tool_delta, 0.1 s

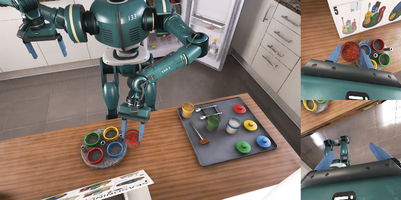R -424 456 686, 0 100 0, -99 0 -10, 110. L -82 643 407, -13 84 -52, -97 0 24, 55. Base. Camera 785, -1 73 68, 100 2 0

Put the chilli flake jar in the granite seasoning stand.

R500500500 L520550507497500505490 B500500500
